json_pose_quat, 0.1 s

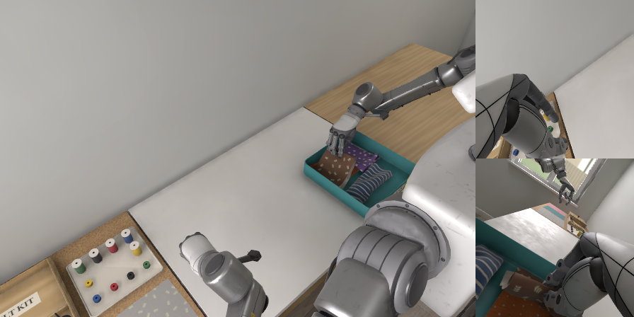R 504 -270 888, -9 31 -95, 0 95 31, 0, tips 16 35 134, 26 48 133, 7 51 135, -11 52 132. L 430 369 966, 26 -1 -97, -97 0 -26, 14, tips 15 -30 134, 17 -72 135, 7 -47 80, -11 -43 71. Base. Camera -22 549 1783, 58 -41 -70, -62 -79 -5
{"right": {"position": [0.504, -0.270, 0.888], "rotation": [0.043, 0.009, -0.987, -0.156], "gripper": 0.000, "thumb": [0.016, 0.035, 0.134], "index": [0.026, 0.048, 0.133], "middle": [0.007, 0.051, 0.135], "ring": [-0.011, 0.052, 0.132]}, "left": {"position": [0.430, 0.369, 0.966], "rotation": [0.088, -0.702, 0.701, -0.095], "gripper": 0.014, "thumb": [0.015, -0.030, 0.134], "index": [0.017, -0.072, 0.135], "middle": [0.007, -0.047, 0.080], "ring": [-0.011, -0.043, 0.071]}, "base": [0.000, 0.000, 0.000]}

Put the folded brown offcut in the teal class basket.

{"right": {"position": [0.504, -0.282, 0.881], "rotation": [0.044, 0.009, -0.985, -0.165], "thumb": [0.018, 0.055, 0.128], "index": [0.022, 0.041, 0.130], "middle": [0.006, 0.045, 0.132]}, "left": {"ring": [-0.011, -0.044, 0.071]}}
